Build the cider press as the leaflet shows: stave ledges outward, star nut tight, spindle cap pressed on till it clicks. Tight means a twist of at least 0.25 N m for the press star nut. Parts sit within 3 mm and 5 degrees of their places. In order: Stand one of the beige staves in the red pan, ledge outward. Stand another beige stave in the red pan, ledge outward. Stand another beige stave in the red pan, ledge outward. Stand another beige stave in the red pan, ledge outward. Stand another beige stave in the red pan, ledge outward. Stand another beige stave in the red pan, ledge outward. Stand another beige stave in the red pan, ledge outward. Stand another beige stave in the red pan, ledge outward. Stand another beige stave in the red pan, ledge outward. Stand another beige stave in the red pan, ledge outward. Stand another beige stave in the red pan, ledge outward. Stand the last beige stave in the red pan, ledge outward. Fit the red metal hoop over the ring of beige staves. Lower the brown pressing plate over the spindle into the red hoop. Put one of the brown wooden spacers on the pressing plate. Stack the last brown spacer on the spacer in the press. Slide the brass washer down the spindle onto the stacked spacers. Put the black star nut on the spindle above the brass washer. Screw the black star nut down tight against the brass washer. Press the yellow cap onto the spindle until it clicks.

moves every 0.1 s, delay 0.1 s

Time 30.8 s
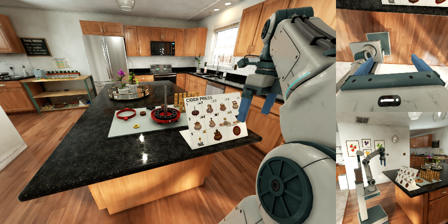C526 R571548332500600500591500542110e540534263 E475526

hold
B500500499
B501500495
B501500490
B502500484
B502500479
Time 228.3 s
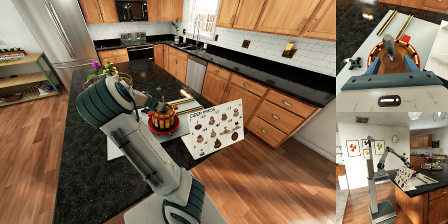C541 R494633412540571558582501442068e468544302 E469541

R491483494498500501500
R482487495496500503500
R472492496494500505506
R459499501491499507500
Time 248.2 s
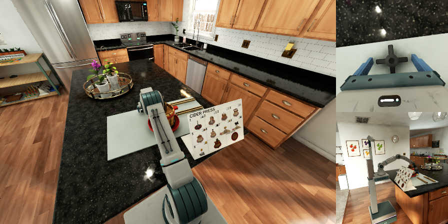C541 R452677456485590540594500534110e484584357 E469541

hold
R500501500
R500501500500500500460
R500501500500500500460
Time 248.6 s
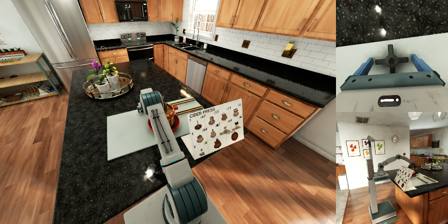C541 R452678456485590540594500534098e484584357 E469541

R500500500500500500460
R500499500500500500490
R500499500500500500490
R500499500500500500490
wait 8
R501487499
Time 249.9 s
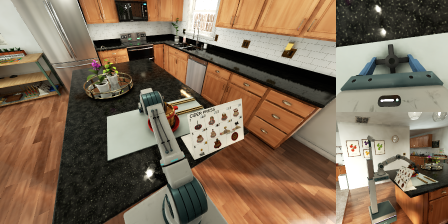C541 R452678456485590540594500534087e484585357 E469541

R502473498
R505456495e501472486
R509447490e504464482
R514442485
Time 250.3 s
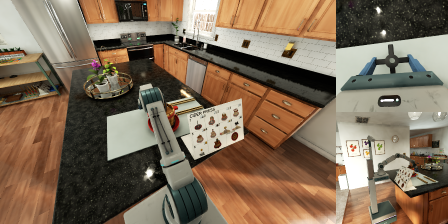C541 R454662453485590540594500534087e485574352 E469541

R520443481
R524444477
R526446475
R527448474
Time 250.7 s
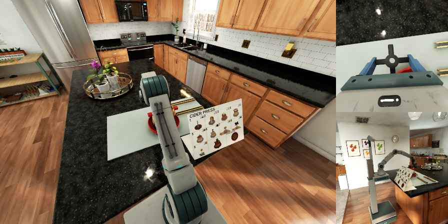C541 R464638444485590541594500533087e493555340 E469541

R529450473
R530452471500501499500
R531453469500503499500
R532455467500504500500
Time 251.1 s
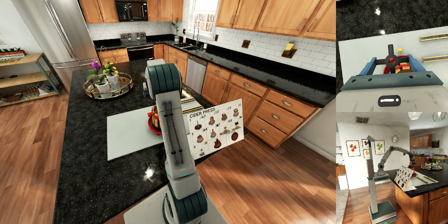C541 R476618432487590541595500532087e501541325 E469541

R534457467500505500500
R533463467499507500500
R531470469499508500500
R524483476499507500500
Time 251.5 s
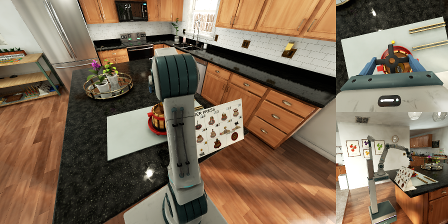C541 R490603418490590542597500523087e508532308 E469541

R517496484500506499500
R510509491500504499500
R505515495500502500500
R503510498500501500500
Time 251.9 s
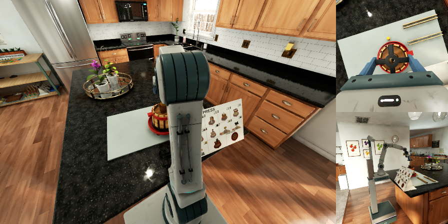C541 R495605413493590542599500516087e509530304 E469541

hold
R500499499
hold
hold
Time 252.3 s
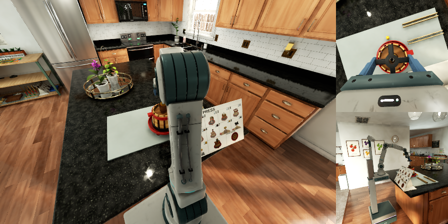C541 R495606413493590542599500516087e509530304 E469541

hold
R499500500
R498502500500499500500
R498504500
R500505500
R500505500
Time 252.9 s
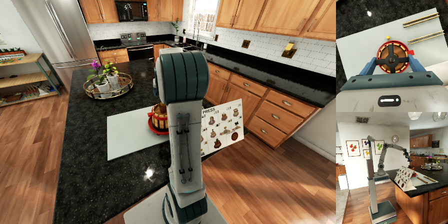C541 R494607413493590542599500517087e509530305 E469541

R500505500
R500504500
R500504499
R500505499
